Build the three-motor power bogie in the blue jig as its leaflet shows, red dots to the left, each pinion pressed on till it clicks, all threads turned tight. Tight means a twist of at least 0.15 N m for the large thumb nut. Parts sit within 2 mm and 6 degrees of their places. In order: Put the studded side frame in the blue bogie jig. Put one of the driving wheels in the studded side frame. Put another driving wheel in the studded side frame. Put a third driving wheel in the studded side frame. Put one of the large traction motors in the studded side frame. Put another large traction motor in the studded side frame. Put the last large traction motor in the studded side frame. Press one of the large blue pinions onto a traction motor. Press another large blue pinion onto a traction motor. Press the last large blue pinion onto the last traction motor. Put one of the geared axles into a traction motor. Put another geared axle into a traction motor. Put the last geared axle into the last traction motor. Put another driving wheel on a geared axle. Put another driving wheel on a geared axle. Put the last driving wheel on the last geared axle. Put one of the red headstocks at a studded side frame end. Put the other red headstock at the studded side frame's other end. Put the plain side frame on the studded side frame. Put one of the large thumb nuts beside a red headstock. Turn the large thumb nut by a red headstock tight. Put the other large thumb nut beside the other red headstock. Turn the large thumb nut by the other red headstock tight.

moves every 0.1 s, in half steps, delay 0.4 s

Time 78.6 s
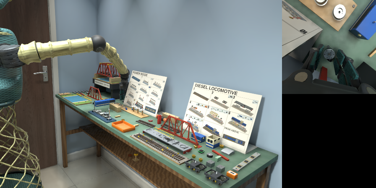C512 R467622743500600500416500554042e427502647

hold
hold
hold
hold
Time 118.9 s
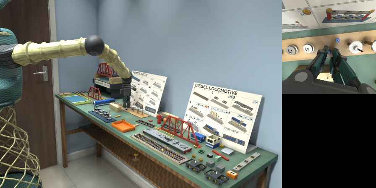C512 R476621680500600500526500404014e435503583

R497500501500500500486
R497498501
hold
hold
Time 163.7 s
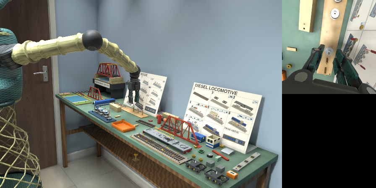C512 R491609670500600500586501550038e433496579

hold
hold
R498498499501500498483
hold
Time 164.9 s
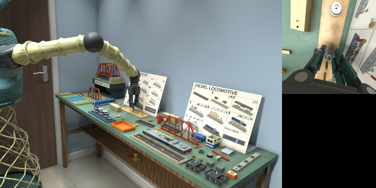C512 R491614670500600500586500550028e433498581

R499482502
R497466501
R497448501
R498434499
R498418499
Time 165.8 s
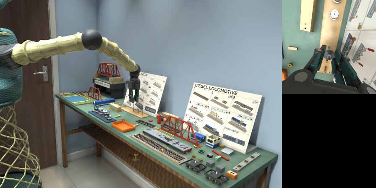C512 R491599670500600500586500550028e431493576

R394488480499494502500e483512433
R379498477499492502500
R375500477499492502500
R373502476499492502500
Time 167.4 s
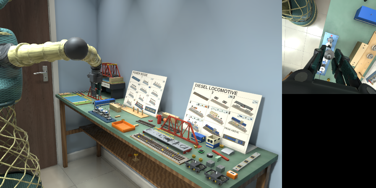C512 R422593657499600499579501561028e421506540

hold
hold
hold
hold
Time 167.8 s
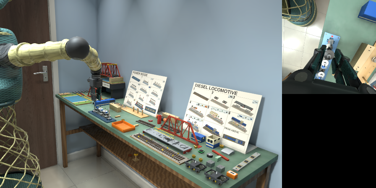C512 R422600657499600499579501561028e422506542

hold
R501502503
R501506503
R499508502
R498510499
R498510499
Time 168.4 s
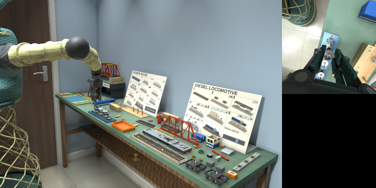C512 R422600657499600499579501561028e422506542

R500508500
R499506502
R499506502
hold
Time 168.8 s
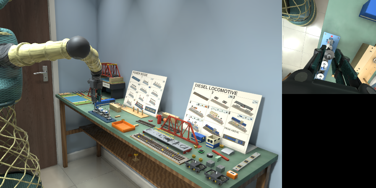C512 R422603657499600499579501561028e423505543

R500504500502500501500
R500506500
R499508502
R499508502
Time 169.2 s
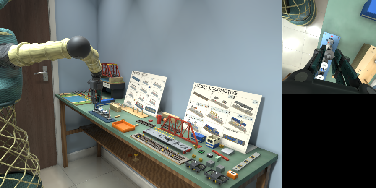C512 R422604657499600499579501561028e423505544

R499510502
R497510501
R499510502
R499510502
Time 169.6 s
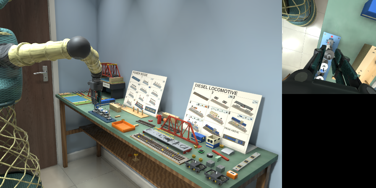C512 R422605657499600500579501561028e423505544

R499510502
R500512500
R500512500
R497512501
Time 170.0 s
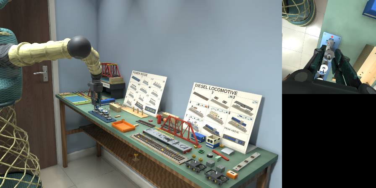C512 R422608657499600500579501561028e424505545

R499508502
R499506502
R499506502
R499508502501500498500
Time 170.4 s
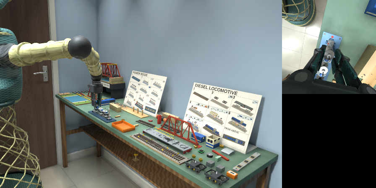C512 R422611657499600500579501561028e424505546

R499508502
R499498502500500500500
hold
hold
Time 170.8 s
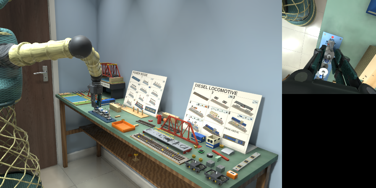C512 R422612657499600499579501561028e424504547

hold
hold
hold
R501500503
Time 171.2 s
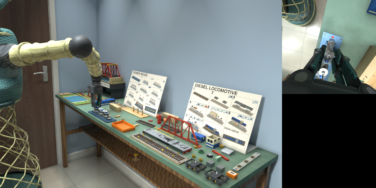C512 R422612657499600499579502561028e424504548

R501502503501500498500
hold
R498502503
R499502502
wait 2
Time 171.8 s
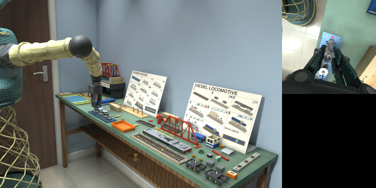C512 R422612657499600499579502561028e425504548

R500502500
hold
R502500501
hold
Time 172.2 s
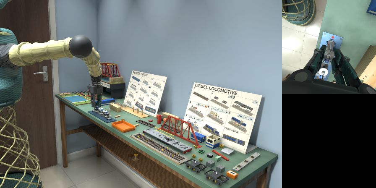C512 R422612657499600499579501561028e425504548

R501500503
hold
hold
hold
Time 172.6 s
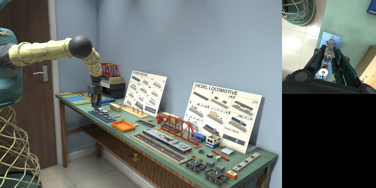C512 R422612657499600499579502561028e424504547

hold
R499502502
R499504502
R499506502
R501506503
R499500502
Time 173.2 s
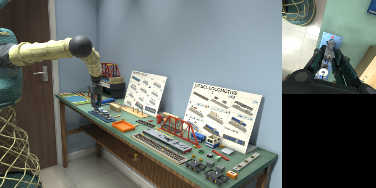C512 R422612657499600499579501561028e425504548

hold
hold
hold
hold
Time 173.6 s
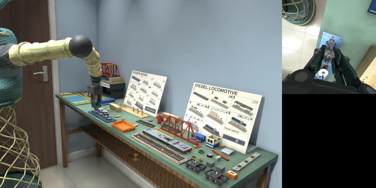C512 R422613657499600499579501561028e425504548

hold
R501500503502500501510
hold
hold
hold
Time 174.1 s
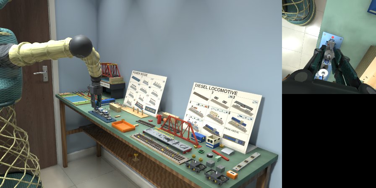C512 R422613657499600499579501561028e425504548

R498492499
R498476499
R500456500
R502428504
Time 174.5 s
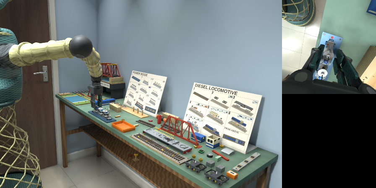C512 R422613657499600500579501561038e425504548

R512414511498500499512
R534434529
R559462550
R583486568500500500500
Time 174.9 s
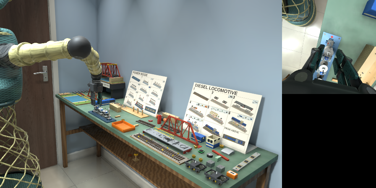C512 R422603657499600500579501561038e423505543

R598496579
R601498581
R601498581e520470601
R601498581e518486601
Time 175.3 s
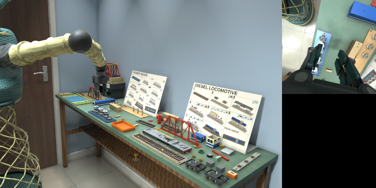C512 R435593667499600500579501561050e425494554

R597504576502500497500e516496597
R582518566e515508587
R563538548
R534566524
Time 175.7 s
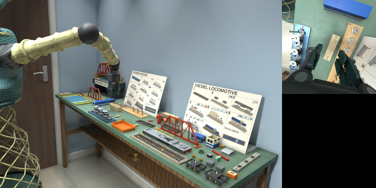C512 R459593687498600499579502561050e430486578

R513582510
R502570501
R499546497
R498520499
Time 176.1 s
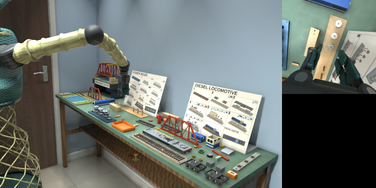C512 R471604696499600500579501562050e433490595

hold
hold
hold
hold
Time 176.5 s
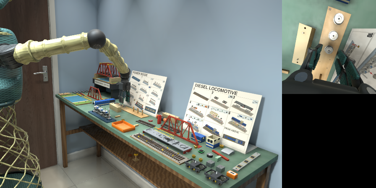C512 R471613696500600500579500561050e434494598

R497518501500500500484
R496534502
R498536503
R499528502
R498516499
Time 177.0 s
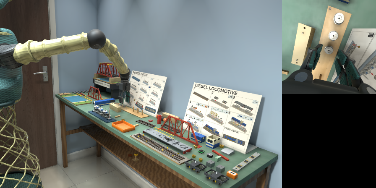C512 R471614696500600500579500561049e434495599

R498506499
hold
R499498502500500500485
hold
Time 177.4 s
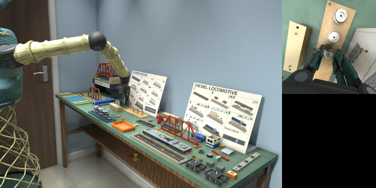C512 R471621696500600500579500561034e435497601

hold
hold
hold
hold
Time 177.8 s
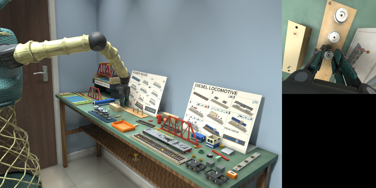C512 R471621696500600500579500561026e435497601

R498480499498500499490
R498458499
R497424501
R497396498
R491390488500500500500
R485402470
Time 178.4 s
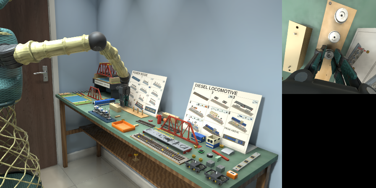C512 R471618696500600500579500561026e434495600

R471436437
R460468408e485508385
R451490389
R447498384
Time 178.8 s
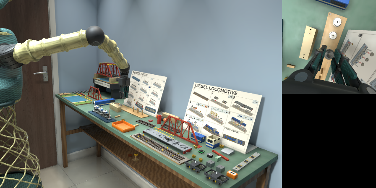C512 R469595693501600500579499561026e432486590

R449500392
R453500401
R458502412
R465502425
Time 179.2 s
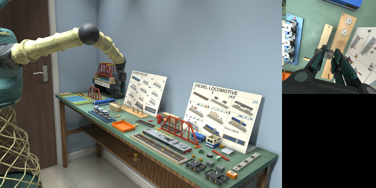C512 R461591674501600501579499561026e427491562

R468502431
R468502435
R465504432e450632430
R464506426e443612435
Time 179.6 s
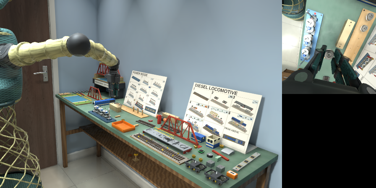C512 R451590651501600501579499561025e420510537

R471512435e448584447
R482520460e465552468
R491526483e485520487
R496532495
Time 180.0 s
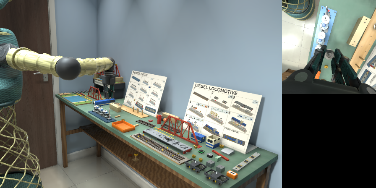C512 R445591636500600501579499561025e409538521

R498530499
R497526501
R497518501
hold
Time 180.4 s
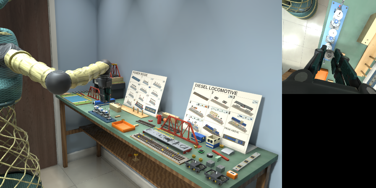C512 R442596631500600500579500561025e404545517

hold
hold
R498500499
hold
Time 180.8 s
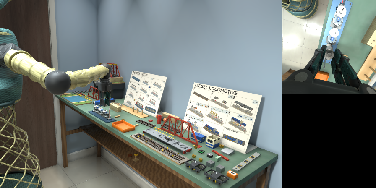C512 R442601631500600500579500561025e404545517

hold
R499498502
hold
R498502499
R498506499
